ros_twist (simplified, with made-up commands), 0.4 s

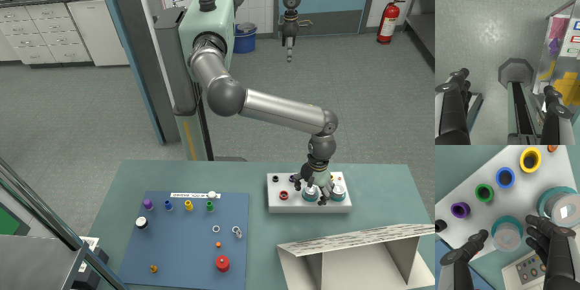R 446 -542 77, -3 1 -100, 92 -39 -3, 68, tips 0 -44 145, 23 40 146, 0 42 147, -23 41 146. L 381 155 236, 0 0 -100, 0 -100 0, 126, tips 0 76 145, 23 -74 147, 0 -74 147, -23 -74 147. Base. Camera 312 -1157 945, -19 68 -71, 98 14 -12

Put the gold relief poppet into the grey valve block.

right_twist: {linear: {x: 0.005, y: -0.002, z: 0.039}, angular: {x: -0.02, y: 0.01, z: -0.09}}
right_gripper: {position: 0.065}
right_thumb: {thumb_x: 0.000, thumb_y: 0.005, thumb_z: 0.000}
right_index: {index_x: 0.000, index_y: 0.000, index_z: 0.000}
right_middle: {middle_x: 0.000, middle_y: -0.004, middle_z: -0.001}
right_ring: {ring_x: 0.000, ring_y: -0.003, ring_z: 0.000}
left_twist: {linear: {x: 0.000, y: 0.000, z: 0.000}, angular: {x: 0.00, y: 0.00, z: 0.00}}
left_gripper: {position: 0.126}
left_thumb: {thumb_x: 0.000, thumb_y: 0.000, thumb_z: 0.000}
left_index: {index_x: 0.000, index_y: 0.000, index_z: 0.000}
left_middle: {middle_x: 0.000, middle_y: 0.000, middle_z: 0.000}
left_ring: {ring_x: 0.000, ring_y: 0.000, ring_z: 0.000}
cmd_vel: {linear: {x: 0.000, y: 0.000}, angular: {z: 0.000}}
